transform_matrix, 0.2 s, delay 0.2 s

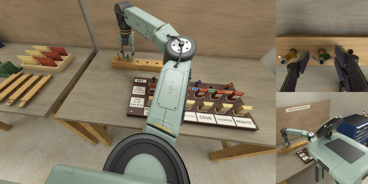R 826 168 83, 1 0 -100, 0 -100 0, 53. Base. Head 9 52. Camera 231 11 472, 61 9 -78, 15 -99 0
matrix: 1.000 0.003 0.009 0.826 0.003 -1.000 -0.001 0.168 0.009 0.001 -1.000 0.083; gripper: 0.053
base: 0.000 0.000 0.000
head: 0.150 0.900

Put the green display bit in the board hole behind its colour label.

matrix: 1.000 0.003 0.008 0.825 0.003 -1.000 -0.002 0.168 0.008 0.002 -1.000 0.078; gripper: 0.007
